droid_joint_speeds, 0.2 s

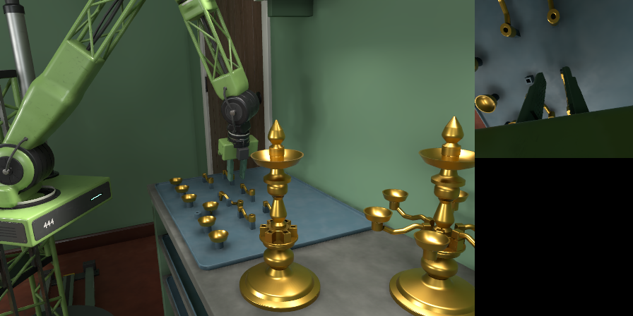R joints -19 35 125 31 29 -138, 618 259 812, -16 20 -97, 78 63 0, 30. Torso joints 538. Base. Camera 936 -798 1170, -27 93 -25, 96 27 -5

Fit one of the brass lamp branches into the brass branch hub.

[-0.01, 0.00, 0.00, 0.00, 0.00, 0.01, 0.72, 0.000, 0.001, 0.000, 0.17]
